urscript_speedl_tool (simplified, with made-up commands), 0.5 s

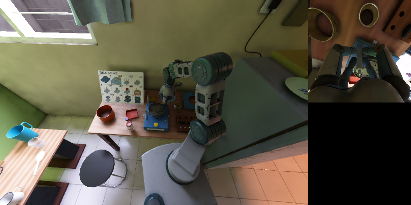R 97 647 523, 0 100 -1, -43 0 -90, 27, tips 0 -23 158, 23 0 158, 0 23 157, -23 0 157. Base. Head -11 52. Camera 773, 0 79 61, 100 0 0

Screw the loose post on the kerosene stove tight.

speedl(in_tool([0.000, 0.000, 0.000, 0.00, 0.00, -0.82]), a=5)
rq_move(213)
set_thumb([0.000, 0.000, 0.000])
set_index([0.000, 0.000, 0.000])
set_middle([0.000, 0.000, 0.000])
set_ring([0.000, 0.000, 0.000])
set_base([0.000, 0.000, 0.000])
set_head([0.00, 0.00])
